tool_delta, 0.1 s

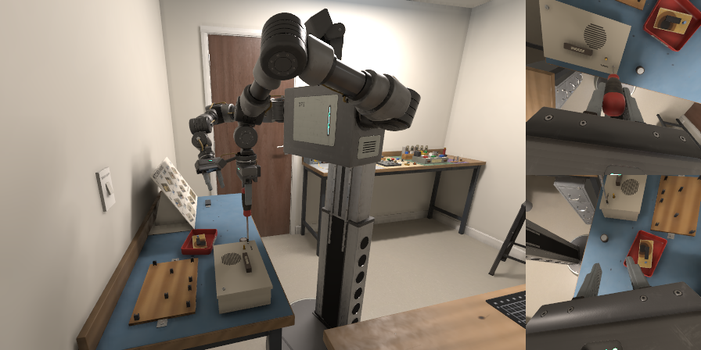R -196 305 929, 34 82 -45, -80 0 -60, 44. L -54 286 731, 1 100 0, -27 1 96, 29. Base. Camera 518, 0 27 96, 100 0 0

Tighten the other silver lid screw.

R500500500 L499500501499500566472 B500500500
